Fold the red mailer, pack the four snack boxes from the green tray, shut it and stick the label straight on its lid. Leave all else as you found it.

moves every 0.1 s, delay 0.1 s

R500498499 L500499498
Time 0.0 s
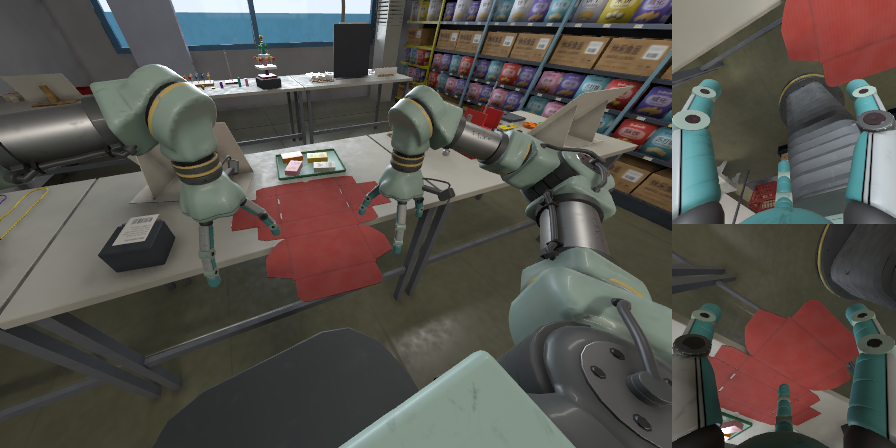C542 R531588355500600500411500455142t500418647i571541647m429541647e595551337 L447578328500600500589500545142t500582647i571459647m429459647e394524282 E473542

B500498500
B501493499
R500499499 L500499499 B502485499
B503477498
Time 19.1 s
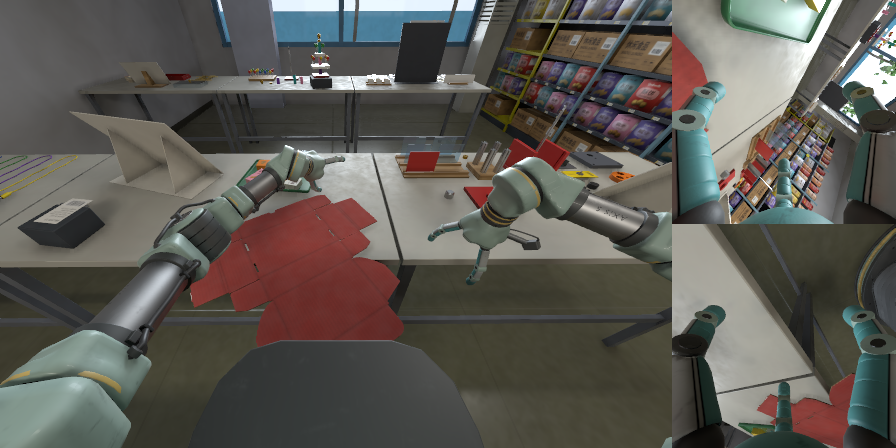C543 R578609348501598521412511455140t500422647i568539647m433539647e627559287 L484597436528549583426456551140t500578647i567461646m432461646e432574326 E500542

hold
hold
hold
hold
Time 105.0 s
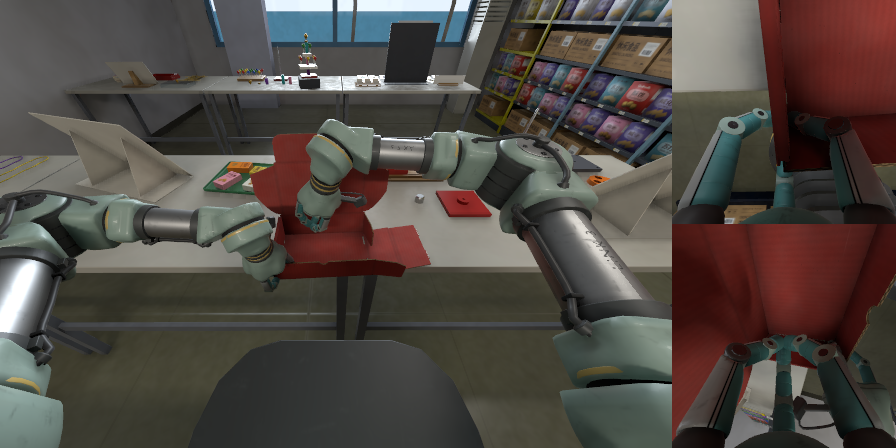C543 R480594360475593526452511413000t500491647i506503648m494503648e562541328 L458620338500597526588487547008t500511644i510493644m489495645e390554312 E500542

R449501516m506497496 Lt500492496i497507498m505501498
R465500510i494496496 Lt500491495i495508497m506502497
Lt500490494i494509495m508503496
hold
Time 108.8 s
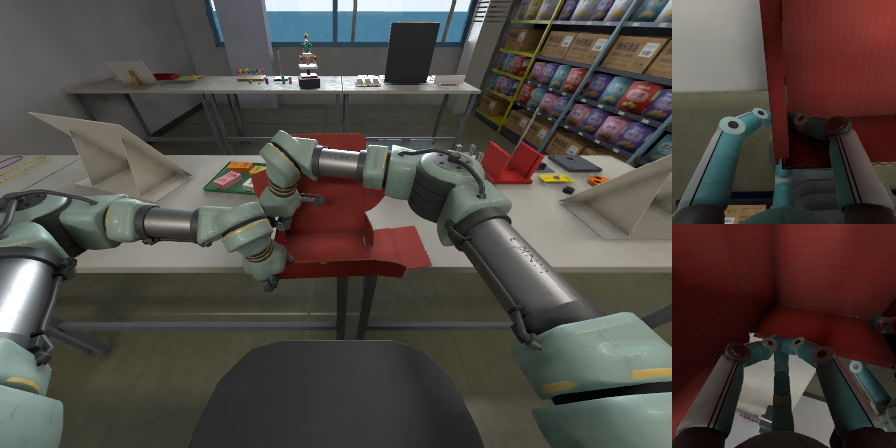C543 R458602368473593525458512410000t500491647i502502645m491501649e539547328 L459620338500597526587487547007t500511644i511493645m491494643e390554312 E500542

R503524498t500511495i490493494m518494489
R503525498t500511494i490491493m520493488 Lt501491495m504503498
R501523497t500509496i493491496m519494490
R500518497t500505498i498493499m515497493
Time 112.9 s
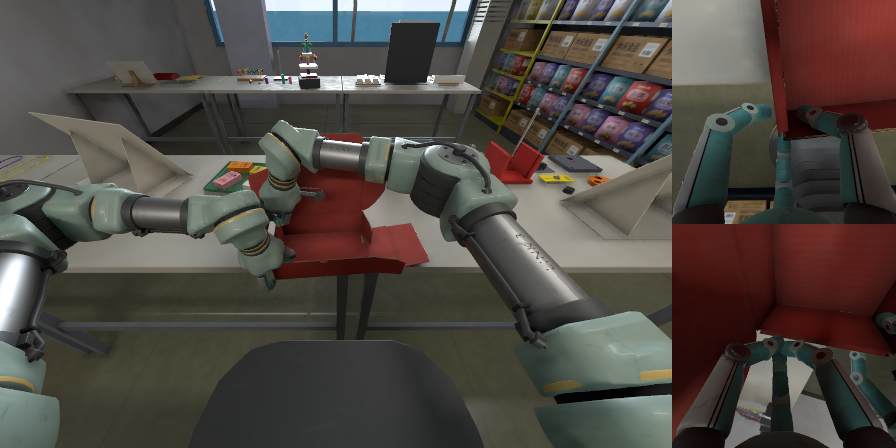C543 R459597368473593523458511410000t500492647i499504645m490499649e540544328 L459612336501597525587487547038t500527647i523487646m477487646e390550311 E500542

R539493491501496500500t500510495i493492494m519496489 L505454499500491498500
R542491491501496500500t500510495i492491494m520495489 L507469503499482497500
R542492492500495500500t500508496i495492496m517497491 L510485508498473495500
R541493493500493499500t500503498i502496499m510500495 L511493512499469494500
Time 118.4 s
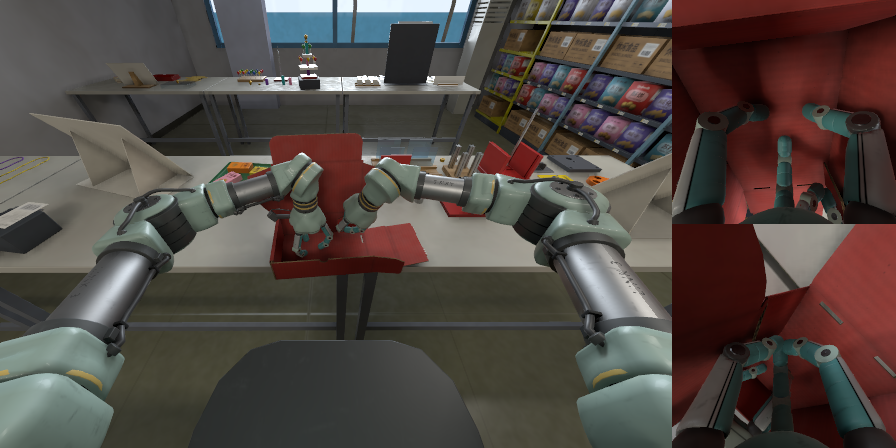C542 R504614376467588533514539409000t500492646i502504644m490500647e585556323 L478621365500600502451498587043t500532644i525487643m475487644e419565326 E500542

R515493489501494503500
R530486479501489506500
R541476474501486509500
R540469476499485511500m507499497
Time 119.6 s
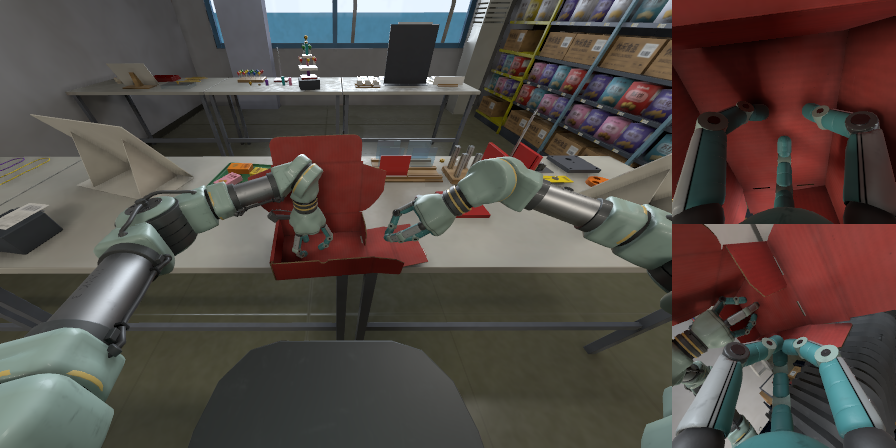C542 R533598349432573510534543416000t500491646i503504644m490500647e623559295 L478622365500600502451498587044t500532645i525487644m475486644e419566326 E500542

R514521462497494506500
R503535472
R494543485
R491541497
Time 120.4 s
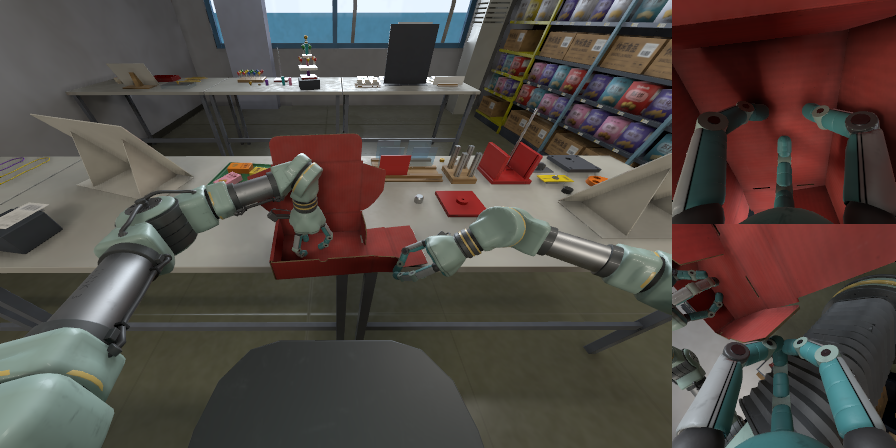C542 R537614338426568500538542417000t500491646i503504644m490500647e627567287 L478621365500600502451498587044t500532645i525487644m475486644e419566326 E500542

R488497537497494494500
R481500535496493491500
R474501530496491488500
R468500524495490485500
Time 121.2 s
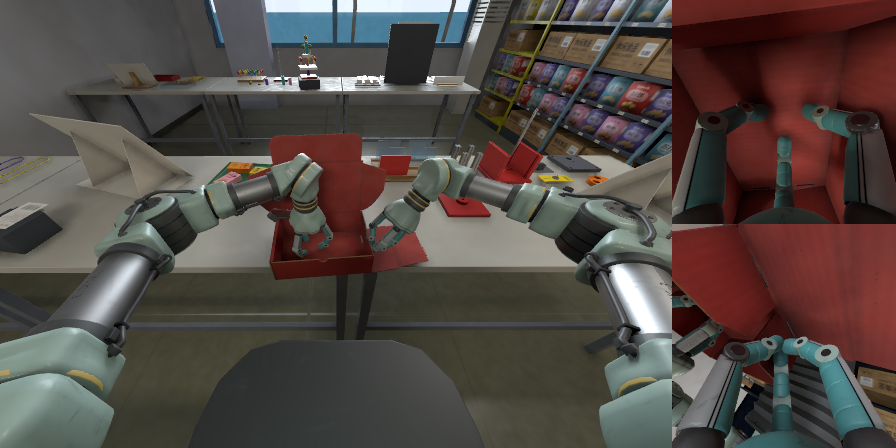C542 R522613357448583479563521425000t500491646i503504644m491501647e598559316 L478621365500600502451498587044t500532645i525487644m475486644e419566326 E500542

R464500487503489486500
R470501483503492488500
R480502484503495492500
R489501487
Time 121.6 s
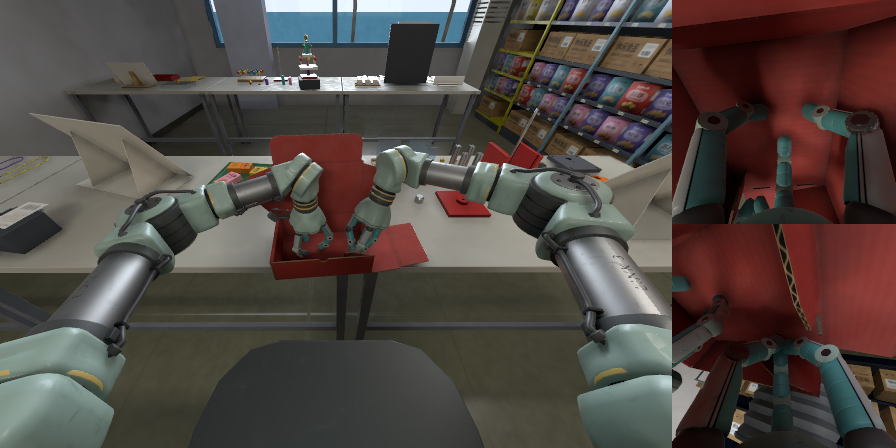C542 R509613353468591475576509436000t500491646i503504644m491500647e583552324 L478621365500600502451498587044t500532645i525486644m475486644e420566325 E500542

R496500493501499499500
R501499498500500501500
R514492510498504505500
R530483521496508510500m504499497
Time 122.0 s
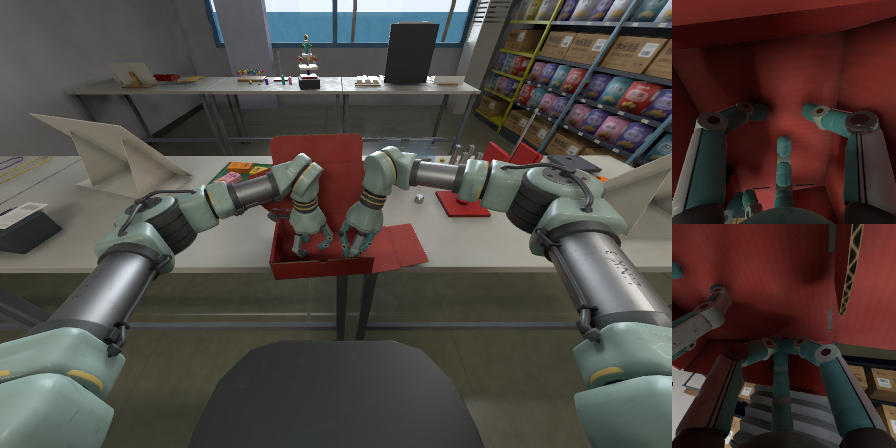C542 R507614351471593476578508438000t500491646i504503644m492500647e581551325 L478621365500600502451498587044t500532645i525486644m475486644e419566325 E500542

R540472516497515515500t500496500i506501501m499502499
R540466501500520518500t500486500i517507502m488508500
R536465486502524518500t500479500i524511502m481512500
R533470479502525518500i519510501m483512501
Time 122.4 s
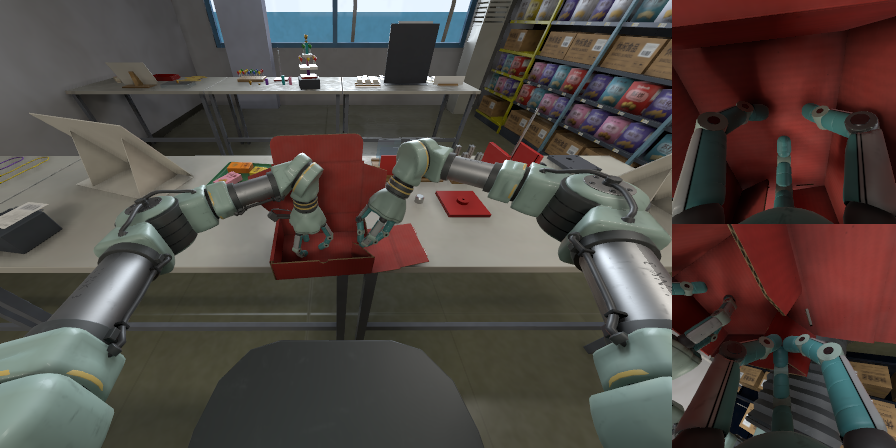C543 R518605355454586479565517426008t500486646i509505645m489502646e595552318 L478621364500600502451498587044t500532645i525486644m475486644e419566325 E500542

R528485472503525518500t500492500i510506500m491508500
R524500465504524518500
R521509460505524517500i500501500m500502500
R519511460505524517500
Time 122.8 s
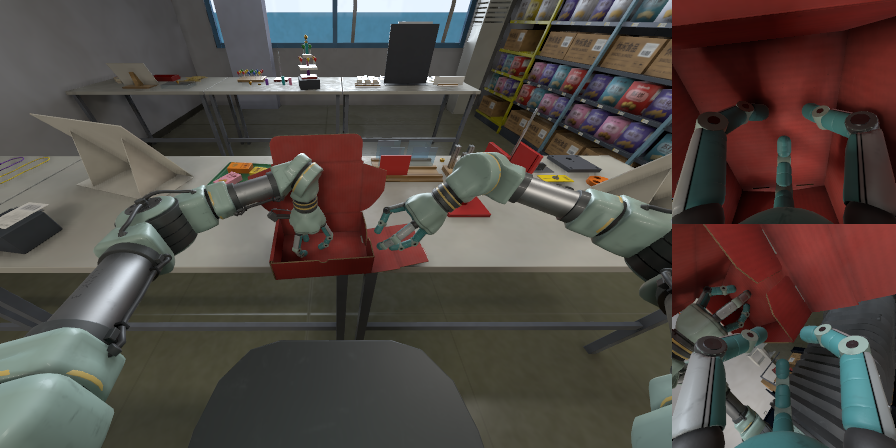C542 R528598347432574501534532411045t500470646i527514646m473514647e619559299 L478621365500600502451498587044t500532645i525486644m475486644e419566326 E500542

R516511464503523518500t500501500
R511512471502521519500
R505514482499518521500i499500500m501500499
R500515492497515522500
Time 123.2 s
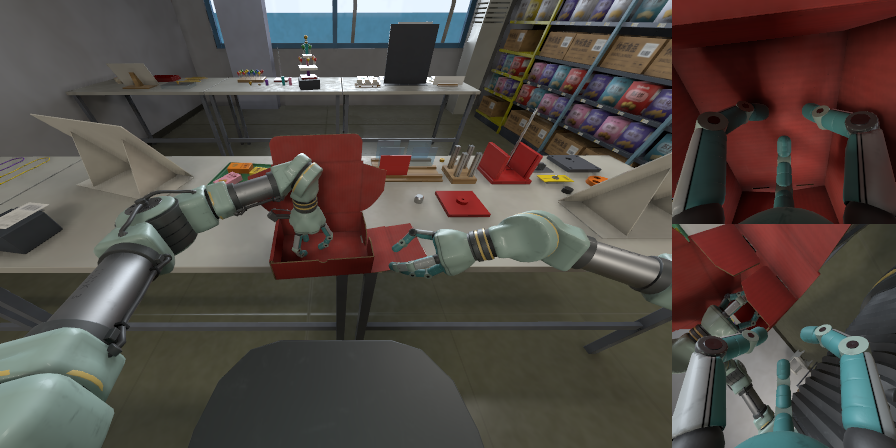C542 R534602335422557526499540408044t500470646i527515646m473515647e634565275 L478621365500600502451498587044t500532645i525487644m475486644e419566326 E500542

R498516498496514522500
R497515500496513521500m501500500
R497514500497512519500
R497513501497511517500
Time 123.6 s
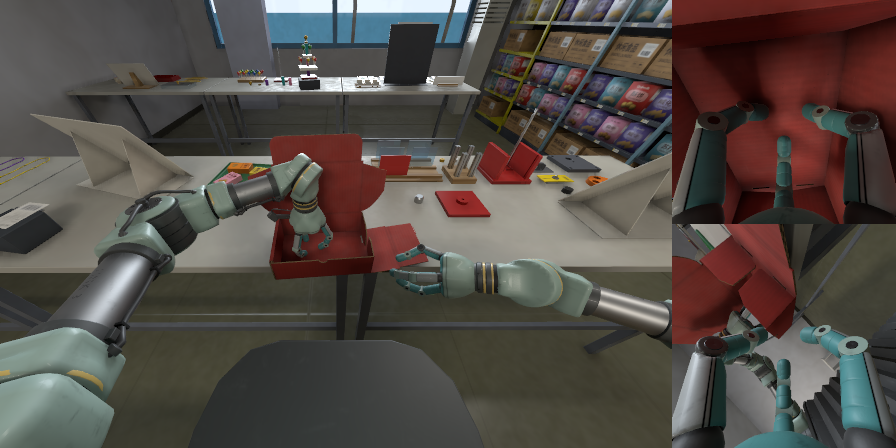C542 R534607333415536539472532410043t500471646i526515646m474515646e636571266 L478621365500600502451498587044t500532645i525486644m475486644e419566326 E500542

R497512500497510516500e493539481
R497512500497510516500
R497512499497510516500
R497514499497511518500
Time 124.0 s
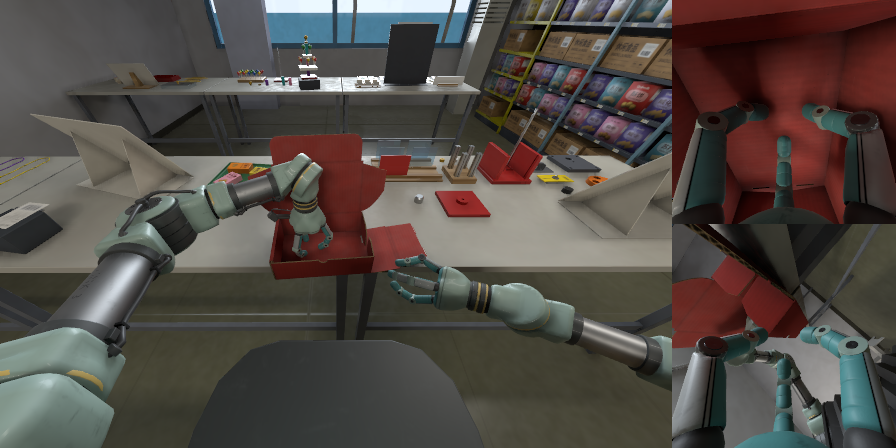C542 R533611333415519549455521413043t500471646i526515646m475514646e634584259 L478621365500600502451498587044t500532645i525486644m475486644e419566326 E500542

R496515499496513520500
R498513499497511517500
R499508499498507510500
hold
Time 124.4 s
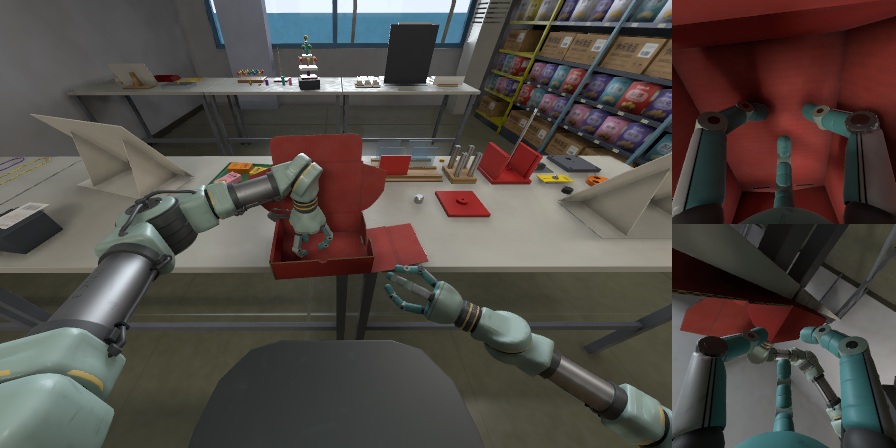C542 R533616333420503560440505420043t500471646i526515646m475514646e625606245 L478621365500600502451498587044t500532645i525487644m475486644e419566326 E500542

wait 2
R499499500
hold
R498498500
hold
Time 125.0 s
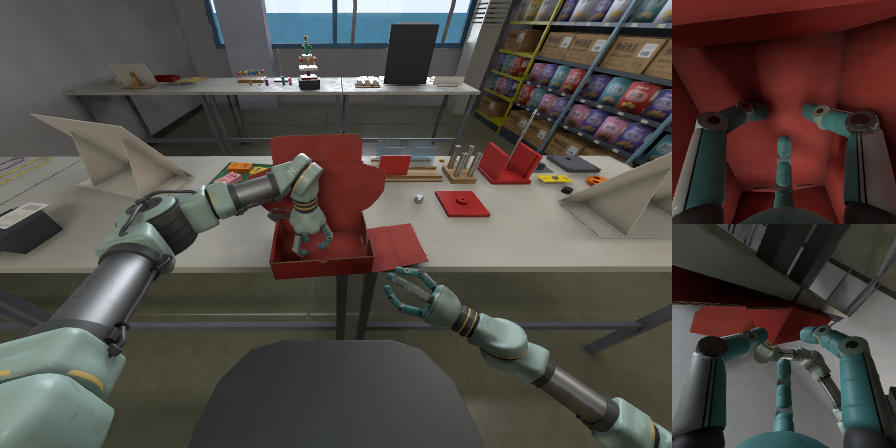C542 R533617333422500562438503422043t500471646i526515646m475514646e623609242 L478621365500600502451498587044t500532645i525487644m475486644e419566326 E500542

hold
hold
R502516501501497495500
R504531503503494491500
R502530512503495491500
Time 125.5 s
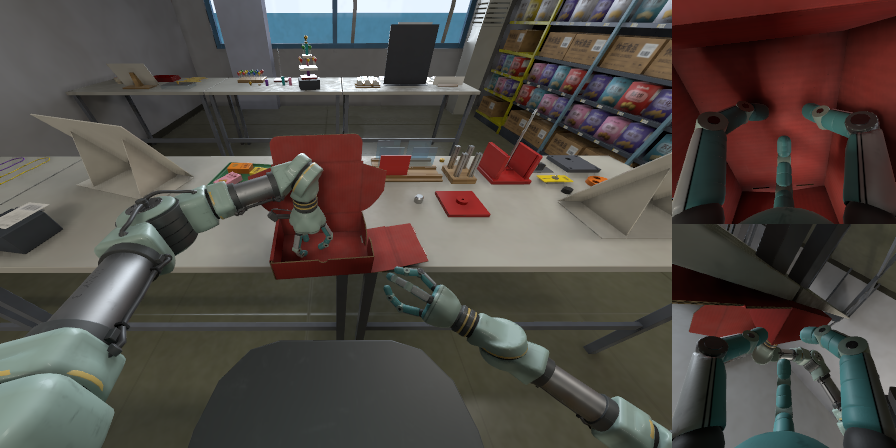C542 R533618333421501561439504421043t500471646i526515646m475514646e623609243 L478621365500600502451498587044t500532645i525487644m475486644e419566326 E500542

R497516520502496494500t500497500i502501500m497502500
R494500518503494491500
R495492511504490486500t500496500i504502500m496502500
R497487506506488481500t500496500i504503500m496502500
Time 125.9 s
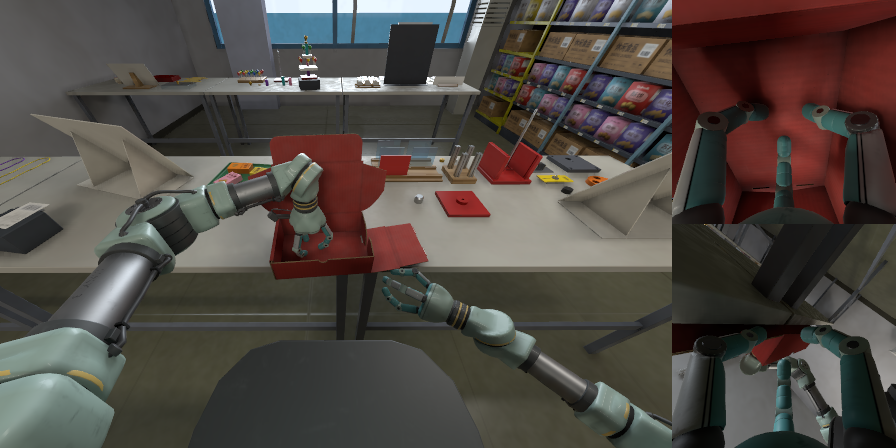C542 R532626339417507556445513417046t500468646i527515646m473516646e621610250 L478621365500600502451498587044t500532645i525486644m475486644e419566326 E500542

R498487505507488479500t500496500
R497487504509489479500
R497488503510490480500t500494500i503502500m496502500
R496487502512490481500t500493500
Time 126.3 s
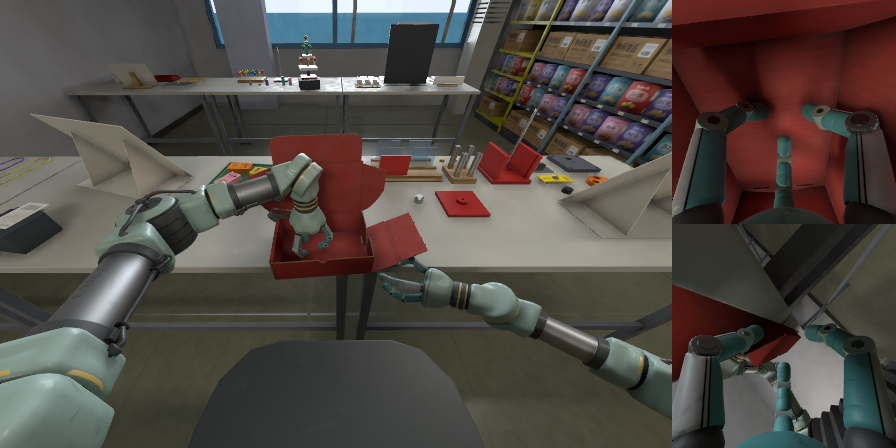C542 R531622340414524545463532413054t500465646i531518646m469518646e629593264 L478621365500600502451498587044t500532645i525486644m475486644e419566326 E500542

R496488502514490482500
R494490501517490486500t500495501
R492493501520490489500t500491501i505502500m496503500
R490495500520491493500t500491501m496503500
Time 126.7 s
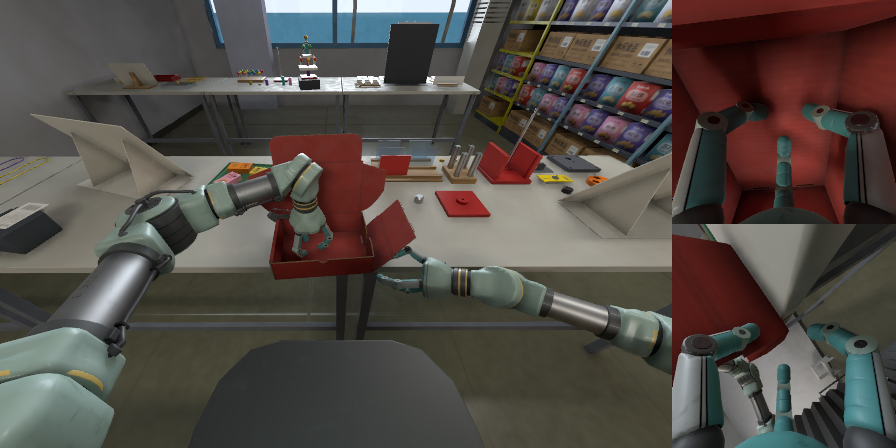C542 R530619340415535540483553417062t500460646i533519646m466519646e631581272 L478621365500600502451498587044t500532645i525486644m475486644e419566326 E500542

R489496500518493496500t500492500i504502500
R488497499515496500500
R488498500512498502500t500498500
R489494501510499502500
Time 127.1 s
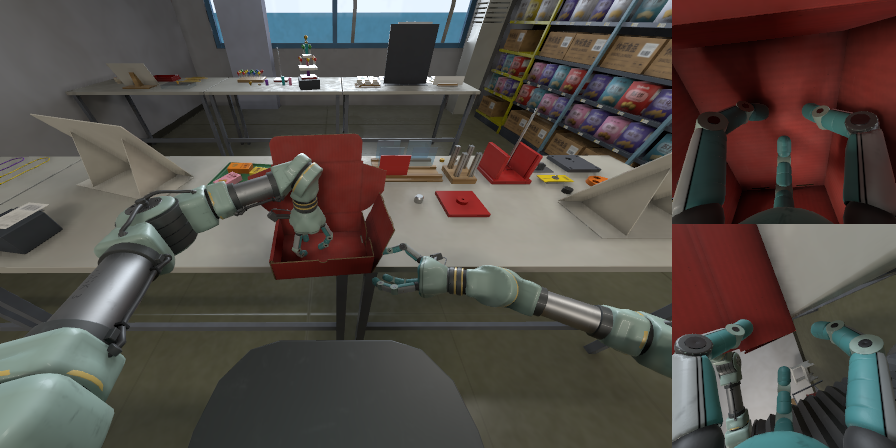C542 R527618340414531540493571430074t500452647i538521646m463522646e630585272 L478621365500600502451498587044t500532645i525486644m475486644e419566326 E500542

R491490504508499501500t500501500
R493486510507499499500t500502500
R494485515507498497500t500502500
R495484517511497496500t500502500
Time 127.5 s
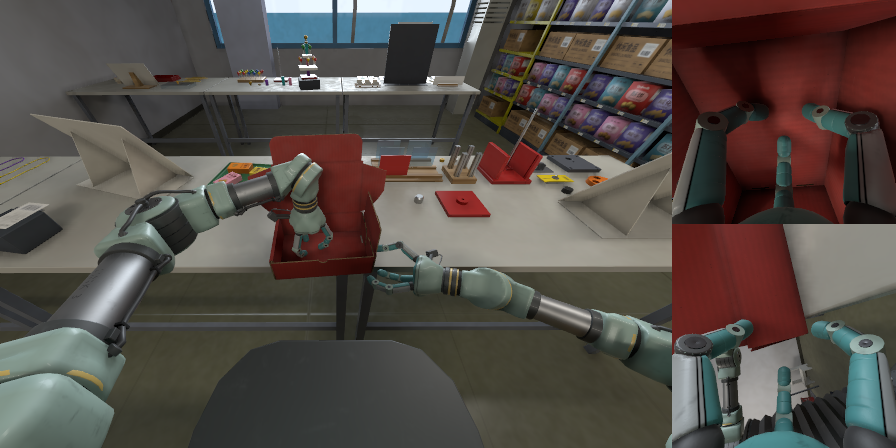C542 R524615342413525542493578438073t500453646i538522646m462522646e628588273 L478621365500600502451498587044t500532645i525487644m475486644e419566326 E500542

R496485516516497495500
R496484517521497495500t500501501
R496486514522496494500
R494488510516491491500
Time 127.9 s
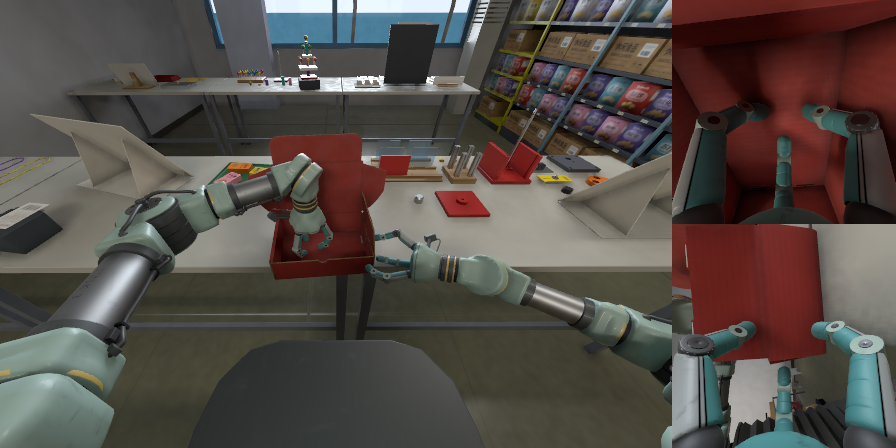C542 R523609348413523543499588453071t500456646i537522646m462522646e626588276 L478621365500600502451498587044t500532645i525487644m475486644e419566326 E500542

R492491507509486486500
R490492505504482482500t500499500
R489494505501482480500
R488495504498484479500m501498500
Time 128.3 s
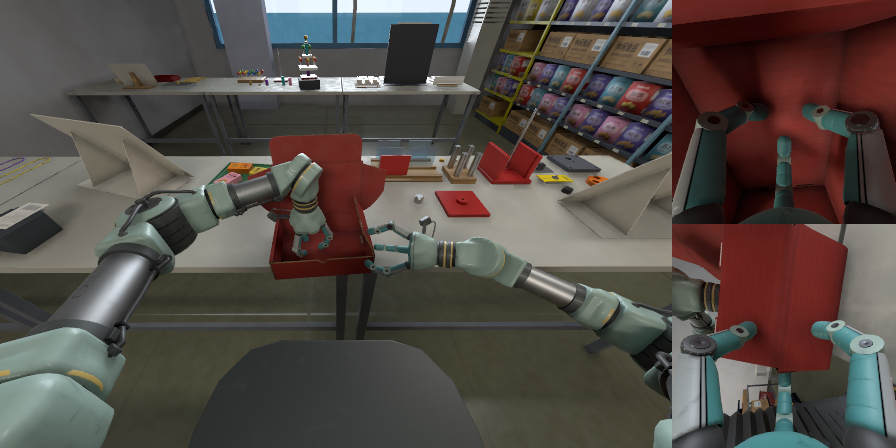C542 R521606351411529534518593468072t500457647i538522646m461524646e624587282 L478621365500600502451498587044t500532645i525487644m475486644e419566326 E500542

R489497503495489477500t500499500e485466539
R490498502492493476500m502497500e484462538
R491500502490496474500
R491501502489497474500
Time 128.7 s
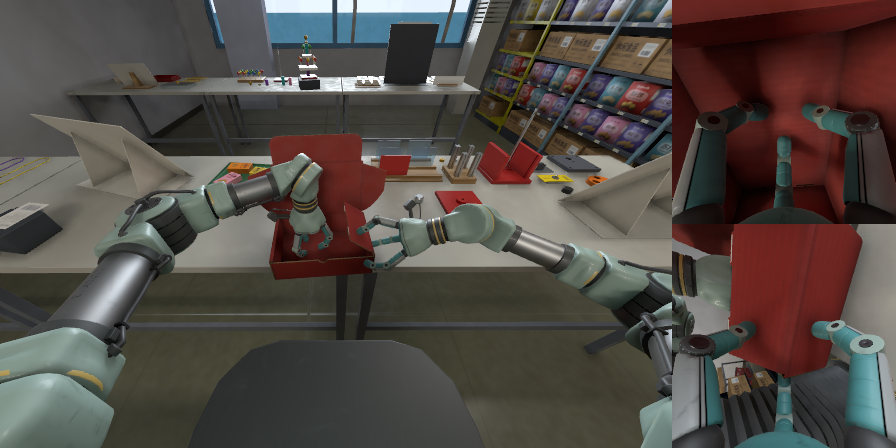C542 R518605351417553518547583470073t500456647i538522646m461523646e619576295 L478621365500600502451498587044t500532645i525487644m475486644e419566326 E500542

R491503503488498474500m502497500
R492504503487499475500i500500501m503497500
R492505502487500475500
R492506501489501475500
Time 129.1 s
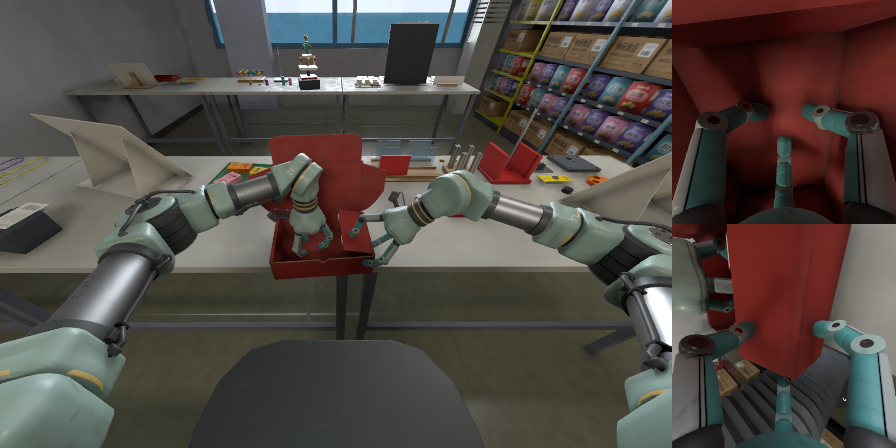C542 R516607352437577506570560462073t500456647i539522646m461522647e610564308 L478621365500600502451498587044t500532645i525487644m475486644e419566326 E500542

R492506501492501474500i499499500
R492506500496501473500i498499500m503498500
R492506500500501472500
R493509499502501472500
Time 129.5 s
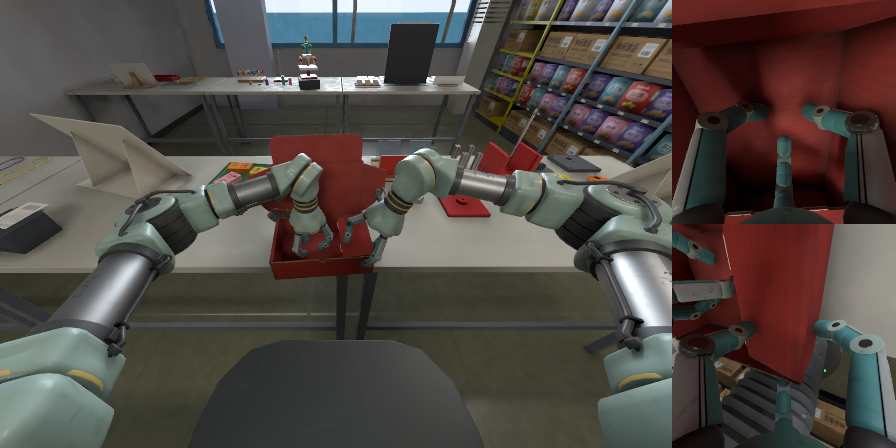C542 R514609352463593497584532457073t500456647i539523647m461522647e596553318 L478621365500600502451498587044t500532645i525487644m475486644e419566326 E500542

R494511499502500473500t500504500i499499500m502500500
R498513499501500480500t500504499i494496499m506497499
R500514498501500487500t500508499i489493498m511494498
R503515497500501493500t500511498i484490496m515492496
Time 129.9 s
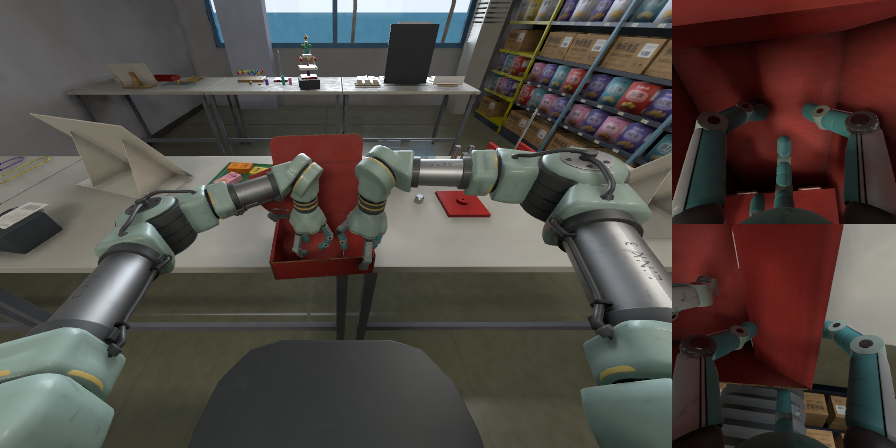C542 R513612351494600500590505457071t500458646i539523647m463521647e580543325 L479621365500600502451498587044t500532645i525486644m475486644e420566326 E500542

R504514496500501496500t500509498
R504513496
R504511497m510496498
R504510497t500502500i492493498
